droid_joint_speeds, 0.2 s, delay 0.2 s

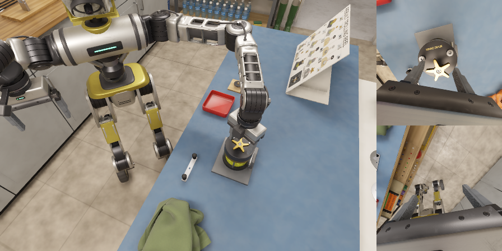R joints 138 53 -109 115 -56 97 -120, 344 -211 309, 0 0 -100, 0 -100 0, 110. L joints 98 49 -100 74 96 -87 133, 529 333 137, 0 0 -100, 95 32 0, 69. Torso joints 378. Base. Camera 862 25 793, -57 21 -79, 36 93 -2

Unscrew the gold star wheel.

[0.00, 0.00, 0.00, -0.01, 0.00, 0.00, 0.00, 0.00, 0.04, -0.04, -0.07, -0.04, 0.02, 0.02, -2.08, 0.37, -0.002, 0.000, 0.000, 0.00]
